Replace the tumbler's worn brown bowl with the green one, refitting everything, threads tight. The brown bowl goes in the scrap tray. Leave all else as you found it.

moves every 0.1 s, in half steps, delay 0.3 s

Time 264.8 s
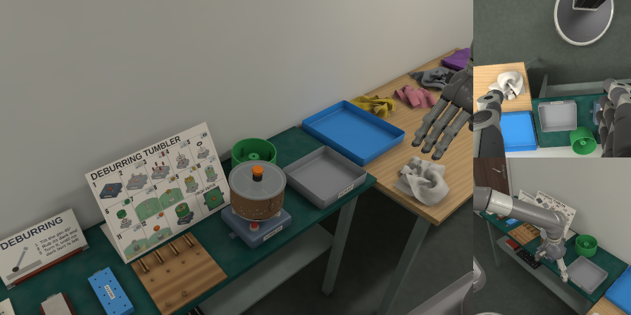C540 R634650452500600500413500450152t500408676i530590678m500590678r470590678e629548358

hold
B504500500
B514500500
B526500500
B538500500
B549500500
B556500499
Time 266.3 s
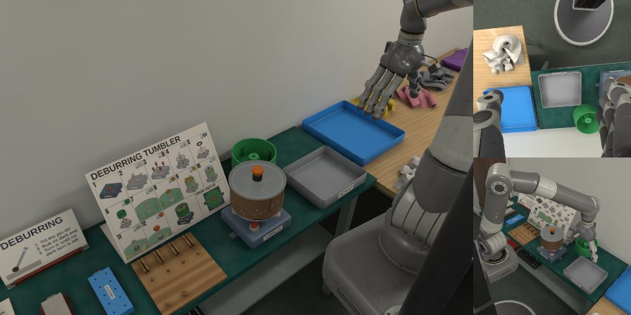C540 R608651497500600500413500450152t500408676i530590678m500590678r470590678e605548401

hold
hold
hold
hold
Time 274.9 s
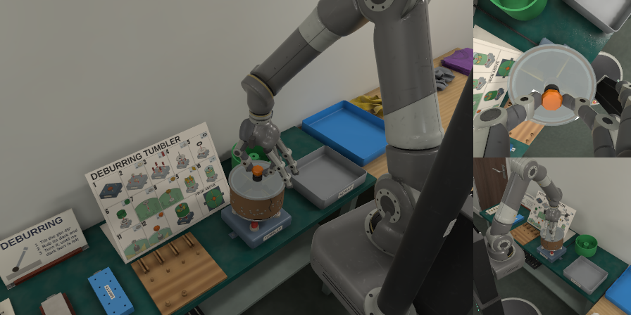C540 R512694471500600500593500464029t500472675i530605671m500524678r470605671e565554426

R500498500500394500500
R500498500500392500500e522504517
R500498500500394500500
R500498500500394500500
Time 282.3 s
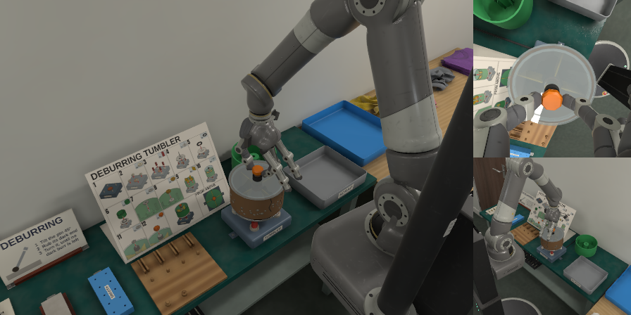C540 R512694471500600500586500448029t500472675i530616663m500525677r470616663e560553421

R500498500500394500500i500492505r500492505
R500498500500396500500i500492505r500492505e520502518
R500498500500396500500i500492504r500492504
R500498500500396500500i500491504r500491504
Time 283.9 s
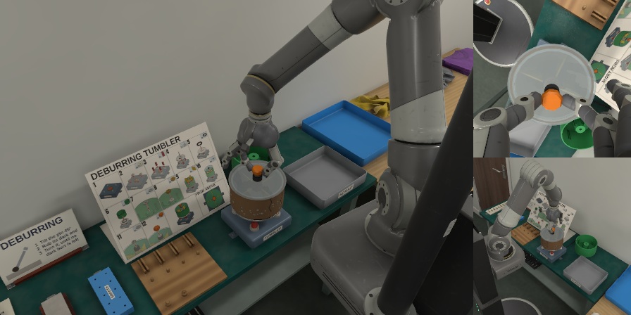C540 R512694471500600500408500540029t500472675i530595676m500525677r470595676e576557436

R502498499500396500500e527516526
R502498499500396500500
R502498499500394500500
R502498499500396500500
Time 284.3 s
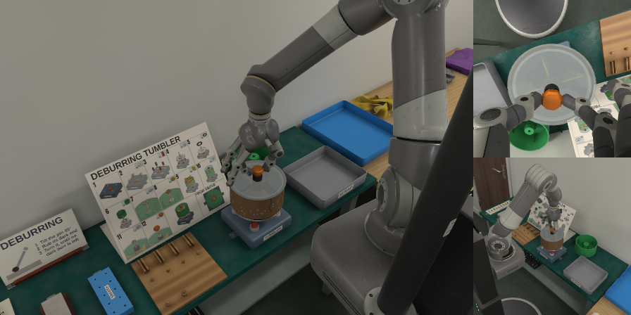C540 R512694471500600500408500460029t500472675i530595676m500525677r470595676e581560441

R502498499500398500500
R502498499500424500500e518518519
R502498499500466500500
hold
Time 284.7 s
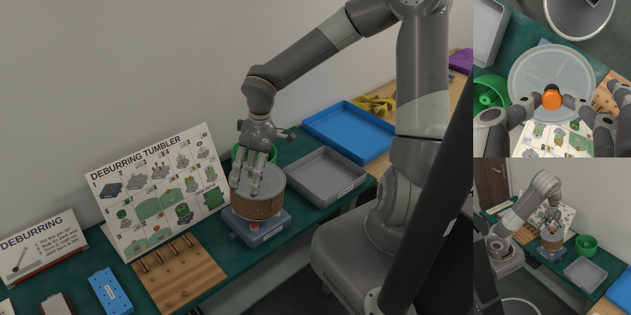C540 R512694471500600500466500406029t500472675i530595676m500525677r470595676e587564447

hold
Rt500519493m500470488
R500498500500506500500t500507498m500489497
R500498500500510500500t500499500m500501500
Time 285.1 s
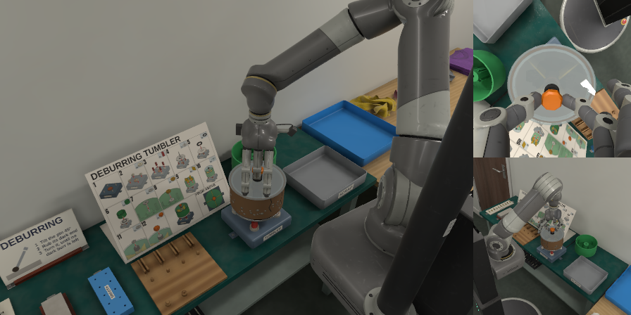C540 R512694471500600500491500400029t500472675i530595676m500525677r470595676e590566449

R500500500500518500500t500498500m500502500
R500500500500552500500t500497500m500503500
R499500498500584500500t500497500e464472463
R499500498500598500500i500502499m500503500r500502499
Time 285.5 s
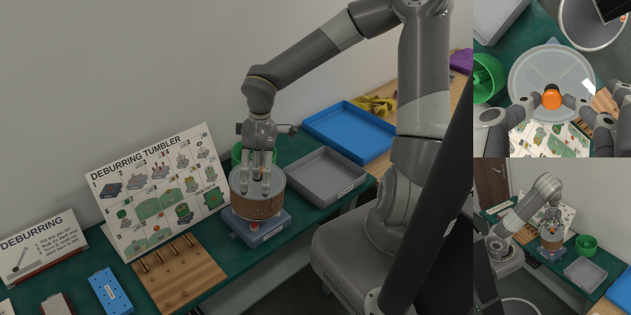C540 R512694471500600500485500401033t500471675i530595676m500527678r470595676e589566449

R499498498500604500500t500499500i500510495r500510495
R501498502500606500500t500499500i500519489r500519489
R501500502500604500500i500519489m500501500r500519489
R498500501500604500500i500516490m500501500r500516490
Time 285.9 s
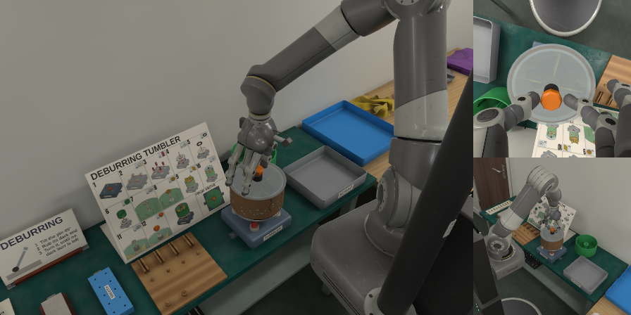C540 R512694470500600500428500430039t500468675i530596675m500530678r470596675e583562443

R500500500500604500500i500512492r500512492
R500498500500604500500i500508494r500508494e480490482
R500498500500604500500i500504496r500504496
R500500500500604500500t500499501i500502498r500502498
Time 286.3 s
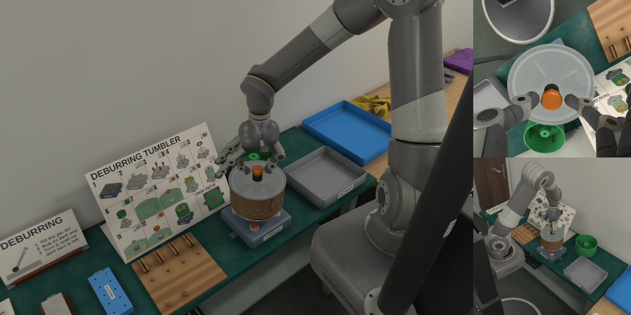C540 R512694471500600500400500505041t500467675i530618662m500531678r470618662e577558437

R500500500500604500500
R500500500500604500500
R501500502500604500500i500505496r500505496
R502500499500604500500
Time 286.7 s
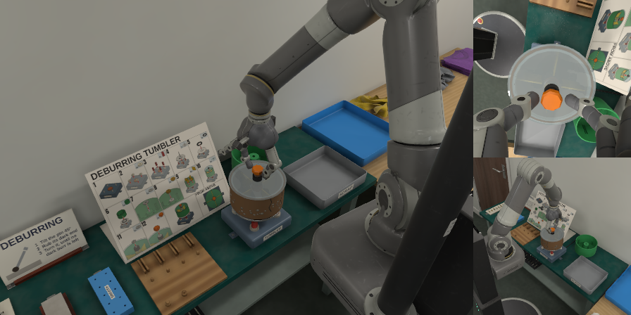C540 R512694471500600500435500576041t500467676i530621660m500531678r470621660e572556433

R502498499500604500500i500503497r500503497e489496486
R500498500500604500500
R500500500500604500500
R500500500500604500500
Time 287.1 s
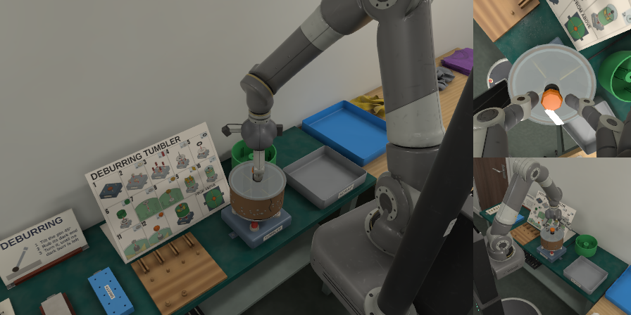C540 R512694471500600500511500599042t500466676i530625657m500531678r470625657e568555428

R500500500500604500500
R502500499502604499500
R502500499502604499500
R499500498500600500500
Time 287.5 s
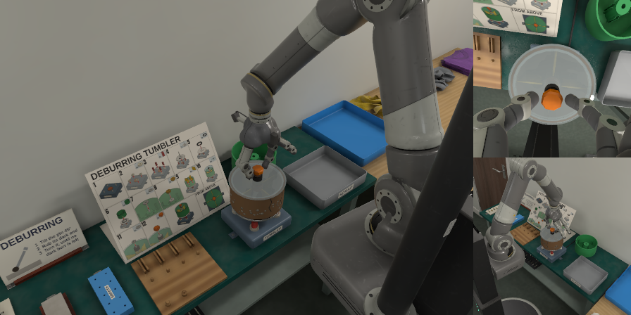C540 R512694471500600500580500560042t500466676i530625657m500531678r470625657e564554425

R499500498500566500500
R500500500500524500500
R501500502500504500500
hold
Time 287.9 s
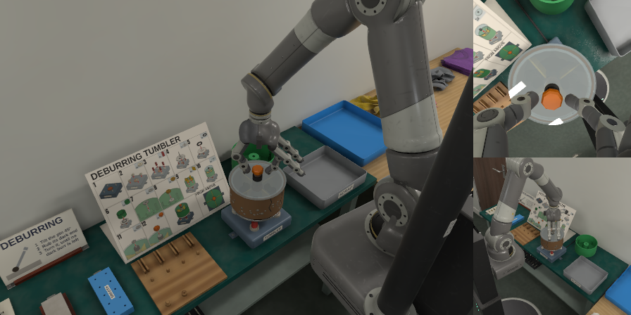C540 R512694471500600500599500488042t500466676i530625657m500531678r470625657e561553422

Rt500503500m500497500
Rt500506500m500495500
Rm500495500
Rt500506500m500495500
Rt500501500m500499500
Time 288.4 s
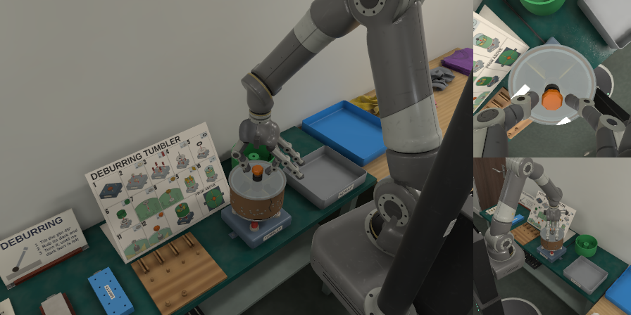C540 R512694471500600500599500483041t500467676i530625657m500531678r470625657e560553421

Rt500509497i500497503m500487496r500497503
Rt500518493i500493506m500472489r500493506
Rt500526489i500493506m500462482r500493506
R502498499500496500500i500492506m500464483r500492506
R502498499500464500500i500492506m500463483r500492506e511500507
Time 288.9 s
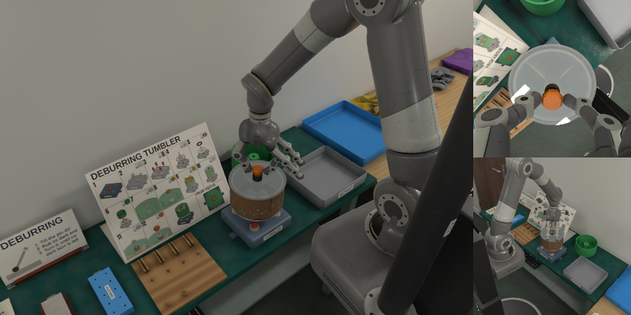C540 R512694471500600500599500483032t500471676i530625657m500527678r470625657e560553421

R502498499500420500500t500525490i500492506r500492506
R502498499500398500500i500492505r500492505
R500498500500394500500i500492505r500492505
R501498502500394500500i500492505r500492505
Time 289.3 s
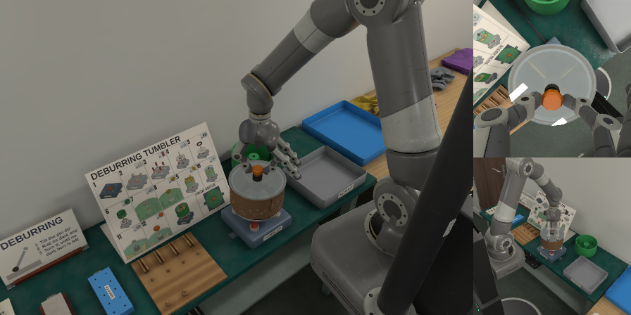C540 R512694471500600500600500495029t500473675i530615665m500525678r470615665e561554422

R501498502500396500500i500492505r500492505
R501498502500396500500i500493504r500493504e523502519
R501498502498394501500
R501498502498394501500
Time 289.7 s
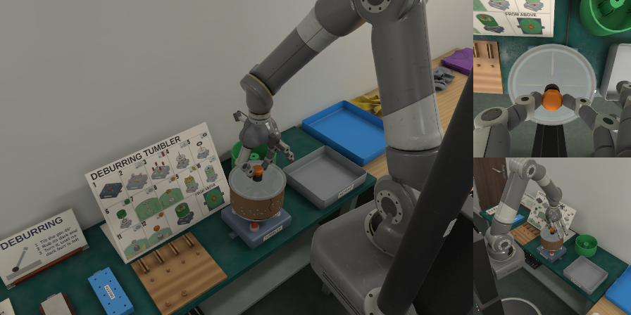C540 R512694471500600500573500569029t500473675i530606671m500525678r470605671e564554425

R500498500500396500500i500498501r500498501
R500498500500396500500
R500498500498394501500
R500498500498394501500
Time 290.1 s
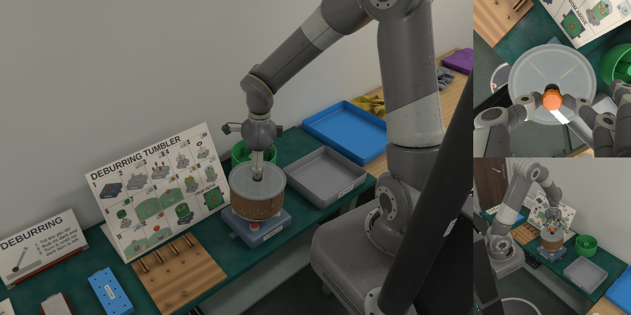C540 R512694471500600500499500600029t500473675i530599675m500525678r470599675e568555429

R500498500500396500500e525508522
R500498500500396500500
R500498500500394500500
R500498500500394500500
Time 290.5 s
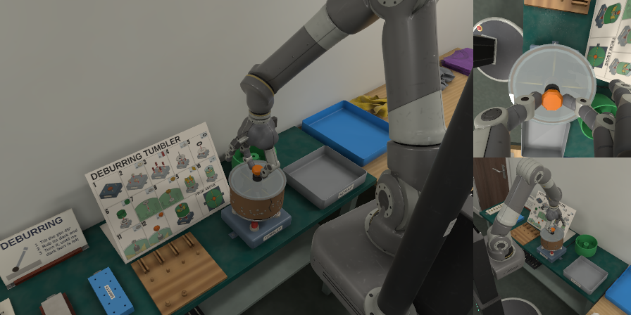C540 R512694471500600500426500568029t500473675i530598675m500525678r470598675e572556433

R500498500500396500500
R500498500500396500500
R500498500499394498500e526518529
R499498498499394498500
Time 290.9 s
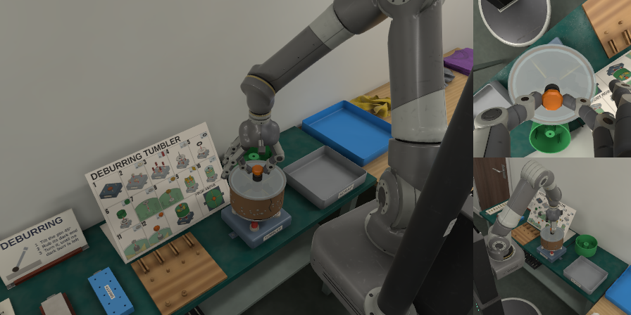C540 R512694471500600500400500492029t500473675i530598675m500525678r470598675e578558437

R499498498500396500500
R501498497500396500500
R501498497500396500500
R502498499500396500500e527522526
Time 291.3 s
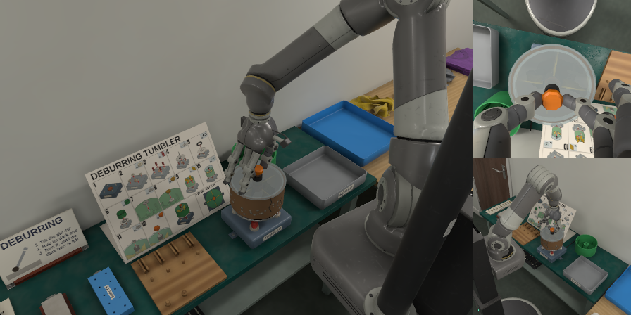C540 R512694471500600500438500422029t500473675i530598675m500525678r470598675e583562443

R502498499500398500500
R501498497500430500500
R501498497500474500500
hold
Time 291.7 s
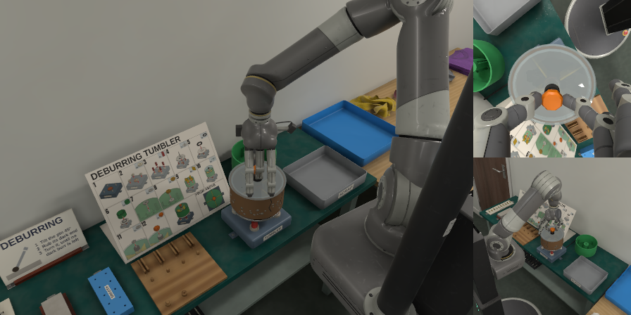C540 R512694471500600500514500401029t500473675i530598675m500525678r470598675e589566449

hold
Rt500516495i500499500m500475491
R501498497500506500500t500504499i500499500m500494499
R501498497500510500500t500499500i500501500m500501500
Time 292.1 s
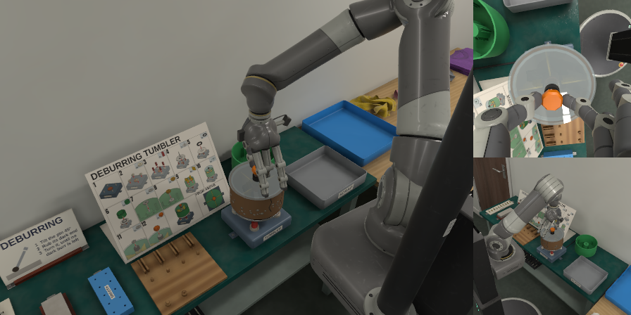C540 R512694471500600500544500410029t500473675i530598675m500525678r470598675e591568451

R501500497500518500500t500498500i500501500m500502500
R499500498500552500500t500497500m500503500e472476472
R500500500500588500500t500497500m500504500
R500498500500602500500
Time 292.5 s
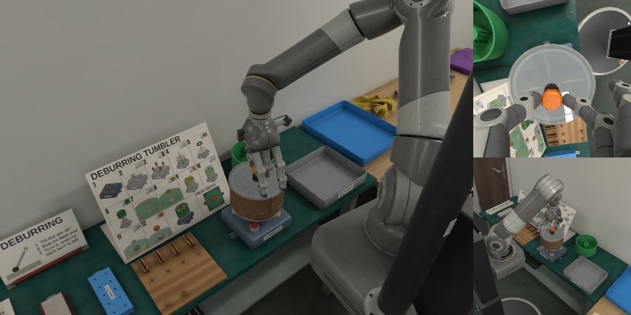C540 R512693471500600500539500408033t500470676i530598675m500526678r470598675e591567450

R500500500500602500500t500499499
R501500502500604500500i500503498r500503498
R500500500500606500500t500499500i500514492r500514492
R498498501500606500500i500516490m500501500r500519488
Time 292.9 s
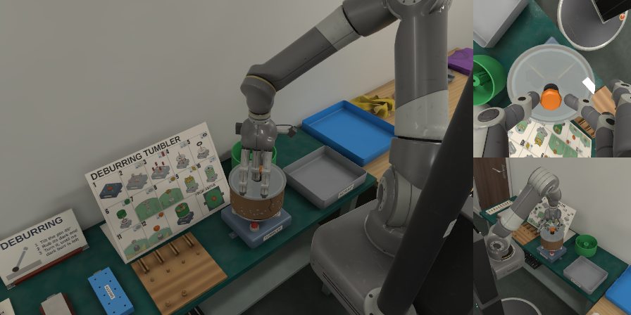C540 R512693470500600500475500403040t500467676i530598675m500530678r470598675e585562444

R500498500500606500500i500515490r500516489
R500500500500606500500i500511492r500513490
R500500500500606500500i500511491r500509493
R500500500500608500500r500506495e481492483
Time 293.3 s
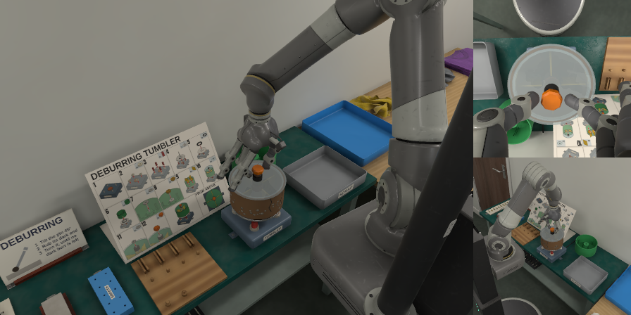C540 R512693471500600500412500453041t500467676i530611668m500531678r470612667e579559438

R501498502500608500500r500503497
R501500502500606500500i500504496
R500500500500606500500r500504496
R500500500500606500500i500505496r500503497
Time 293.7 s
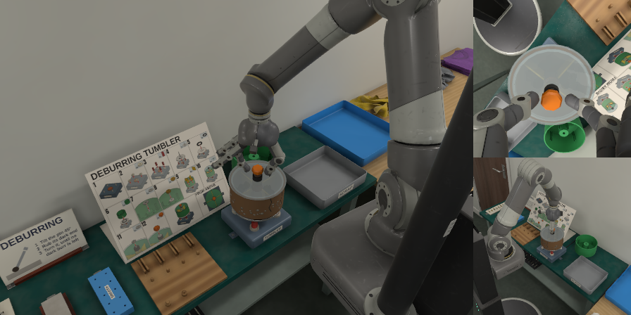C540 R512694471500600500406500535042t500467676i530621660m500531678r470623659e573556433

R500500500500606500500i500503497
R500498500500606500500i500503497
R500498500500608500500r500503497
R502500499500606500500r500503497e488498488
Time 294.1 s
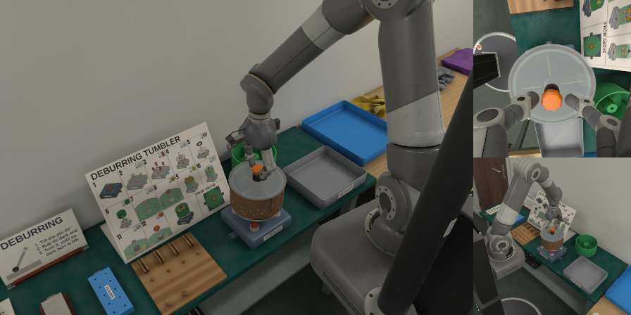C540 R512694471500600500462500593042t500467676i530623659m500531678r470620661e569555429

R502500499500602500500r500503497
R501500502500600500500r500506494
R500500500500602500500
R499500498500602500500r500507494
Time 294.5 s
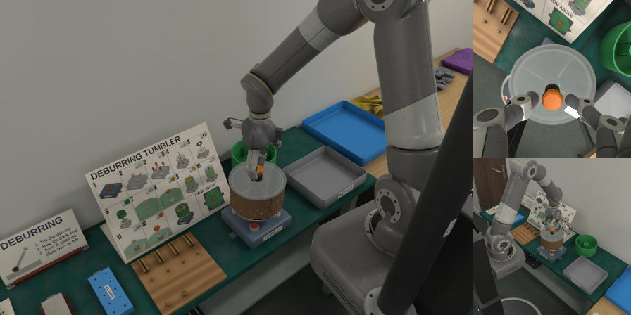C540 R512693471500600500543500590042t500467676i530625657m500531678r470618663e565554426

R502500499500602500500
R502500499499602498500r500504497
R499500498499602498500r500502498
R500500500502580499500r500501499
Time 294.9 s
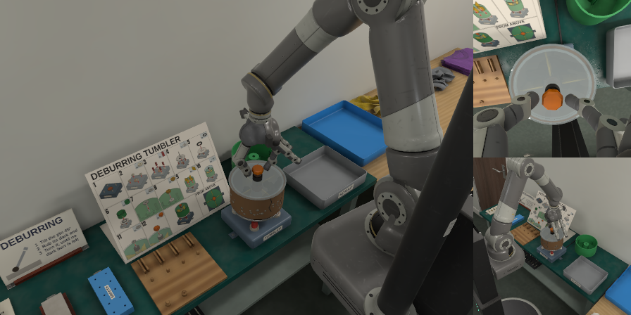C540 R512693471499600500595501533042t500467676i530625657m500531678r470621660e562553422

R500500500502540499500
Rr500501499
hold
hold
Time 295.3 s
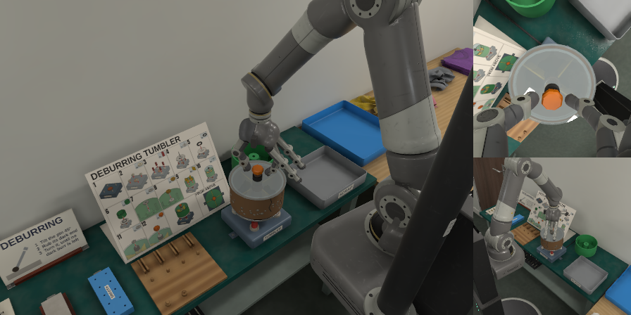C540 R512693471500600500595500467042t500467676i530625657m500531678r470624658e558553419

Rt500505500m500495500
hold
Rt500505500m500495500
Rt500505500m500495500
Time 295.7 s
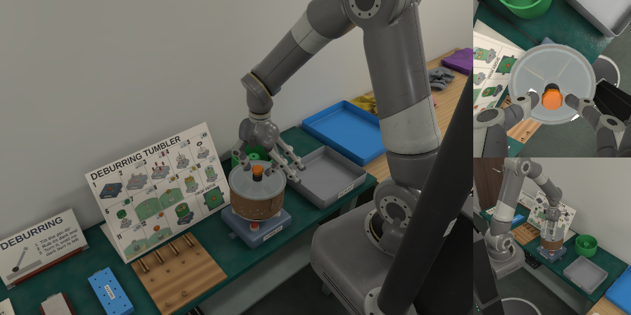C540 R512694471500600500594500466041t500467676i530625657m500531678r470625657e558553419

Rt500503499m500494498
Rt500513496i500495505m500480493r500495504
Rt500522491i500493506m500466485r500493506
Rt500526489i500493506m500462481r500493506
R500498500500480500500t500526489i500492506m500461481r500492506
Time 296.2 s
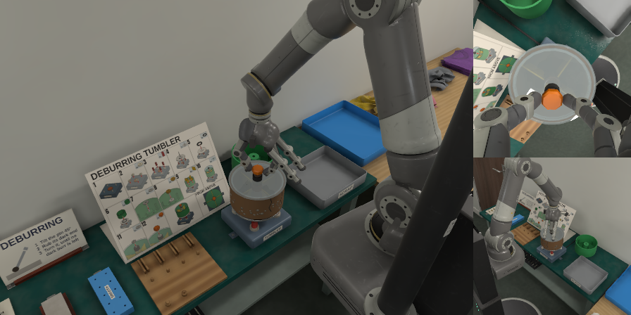C540 R512693471500600500594500466032t500471676i530625657m500526678r470624657e558553419

R500498500500436500500t500526490i500492506m500462482r500492506e516500511
R503498501500404500500i500492506r500492506
R503498501500396500500i500492505r500492505
R501498502500396500500i500492505r500492505
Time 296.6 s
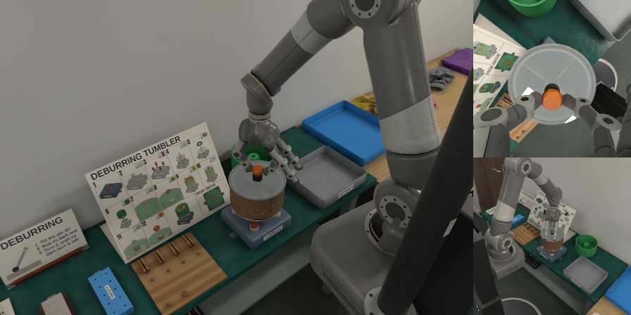C540 R512694471500600500598500479029t500473675i530616664m500525677r470615665e558553419

R501498502498394501500i500493504r500492505
R501498502498394501500i500492504r500492504
R501498502501396502500
R501498502501396502500i500494503
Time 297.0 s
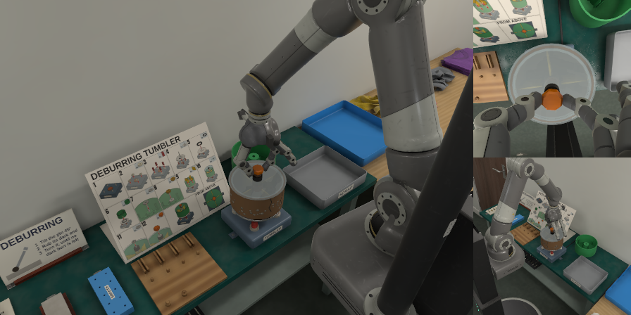C540 R512694471501600500583499556029t500473675i530606671m500525677r470606671e562554423

R500498500500394500500i500494502r500496502e521504520
R498498501500394500500
R498498501498394501500
R500498500500394500500
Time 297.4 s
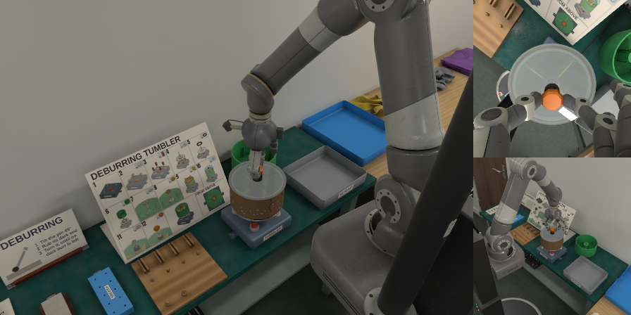C540 R512694471500600500515500599029t500473675i530598675m500525677r470598675e565554425

R498498501500396500500
R498498501500396500500
R500498500500396500500
R499498498500394500500e523510523
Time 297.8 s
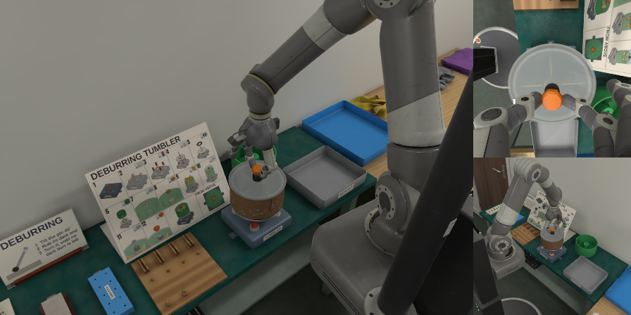C540 R512694471500600501437500578029t500473675i530594676m500525677r470595676e570555429

R499498498499394498500
R500498500499394498500
R499498498500396500500
R501498497500396500500
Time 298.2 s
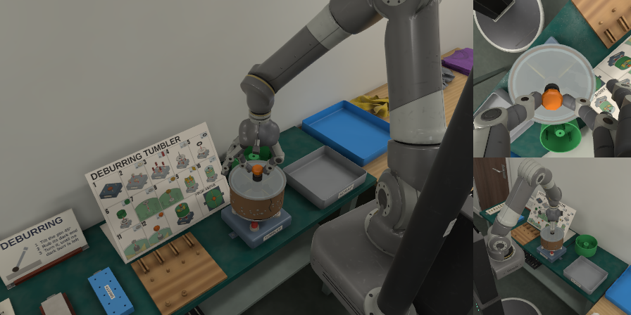C540 R512694471500600500400500508029t500473675i530594676m500525677r470595676e574556434

R501498497500394500500
R501498497500394500500e528516528
R501498497500396500500t500525490m500463483r500499500
R502498499499396498500
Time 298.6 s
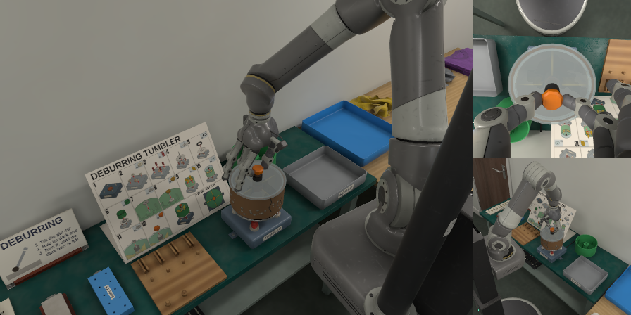C540 R512693471500600500426500432029t500473675i530594676m500525677r470595676e579559438

R502498499499394498500
R502498499500416500500
R502498499500458500500
hold
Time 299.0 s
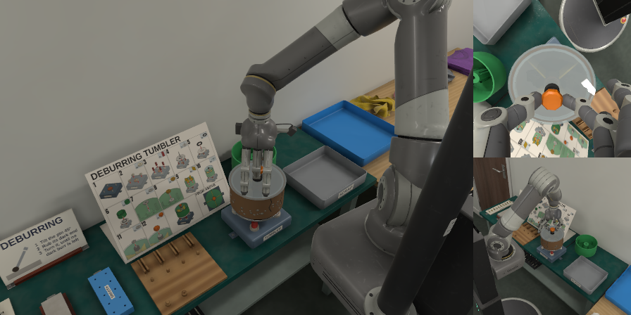C540 R512693471500600500499500400029t500473675i530594676m500525677r470594676e585562445

hold
R502498499500504500500t500520493m500470488
R502498499500506500500t500508498m500488497
R502498499500510500500t500499500m500501500
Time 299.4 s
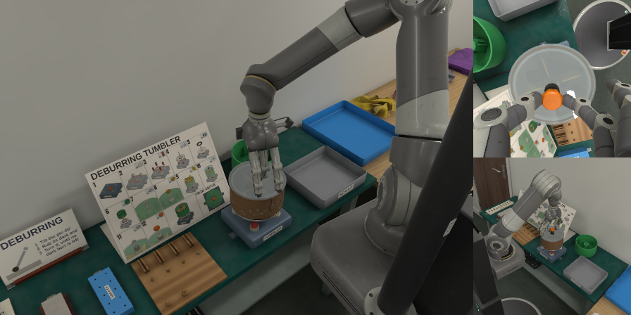C540 R512693471500600500528500404029t500473675i530594676m500525677r470594676e587564447

R502500499500520500500t500498500m500502500
R502500499500552500500t500497500m500503500
R500500500500586500500t500497500m500503500
R499500498500600500500t500497500i500504498m500503500r500504498
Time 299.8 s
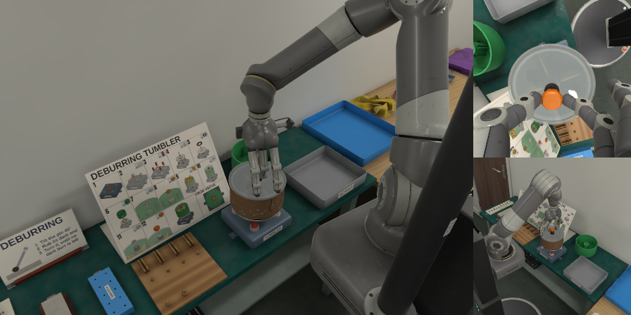C540 R512693471500600500522500402032t500471676i530594676m500526678r470594676e587564447

R498498501502602499500e479486477
R500498500500604500500i500515492r500514492
R500500500500606500500i500519490m500501500r500517490
R500500500500608500500i500516491m500501500r500516490
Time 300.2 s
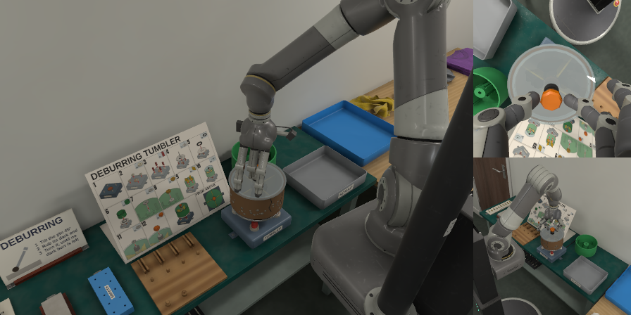C540 R512693470500600500458500409039t500467676i530596675m500530678r470596676e583561443

R498500501500608500500i500515490r500512492
R501500502500606500500i500510492r500510493
R501500502500606500500r500508494
R500498500500608500500i500504497r500506495
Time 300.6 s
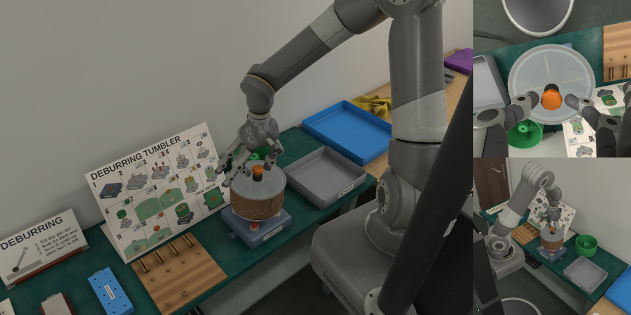C540 R512693471500600500405500470041t500467676i530615665m500531678r470613665e578558437

R500498500500608500500r500504497
R500500500500606500500e484494484
R500500500500606500500
R503500501500606500500i500502498
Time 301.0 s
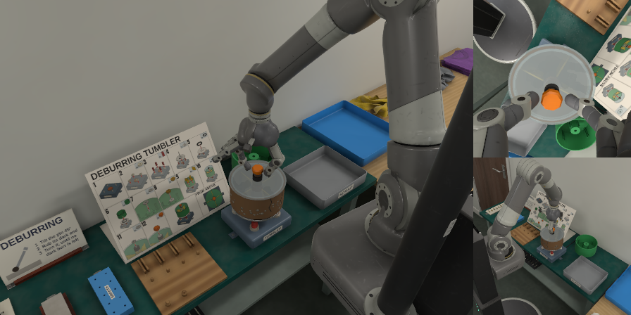C540 R512693471500600500414500551041t500467676i530625657m500531678r470623658e572556432

R502500499500602500500
R500500500500602500500
R500500500500602500500
R500500500500602500500
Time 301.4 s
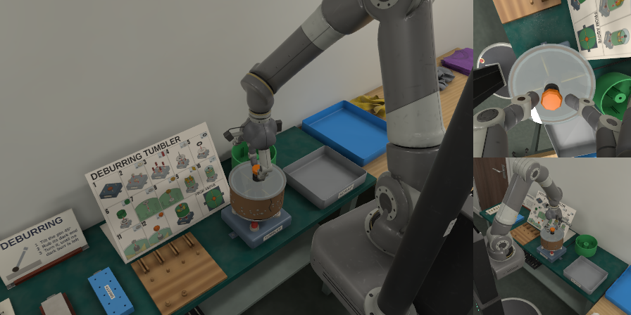C540 R512693471500600500479500598041t500467676i530623659m500531678r470625657e568555428

R502500499502602499500e488498488
R502498499500600500500
R500498500500602500500
R500500500499602498500
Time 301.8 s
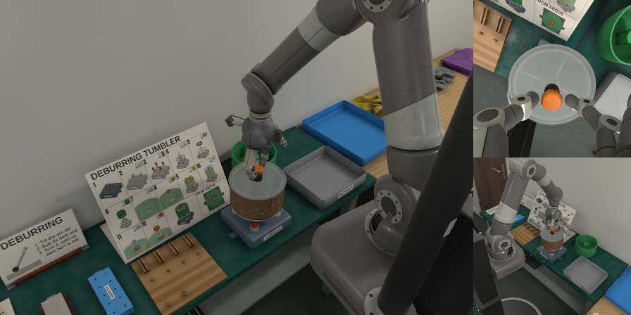C540 R512693471500600500556500583041t500467676i530623659m500531678r470625657e564554425

R499500498500602500500
R499500498500602500500
R502500499500602500500
R500500500500588500500
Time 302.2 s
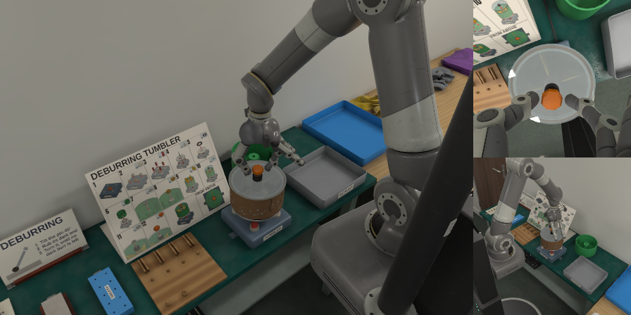C540 R512693471500600500598500518041t500467676i530623659m500531678r470625657e561553422

R500500500500548500500
hold
hold
hold
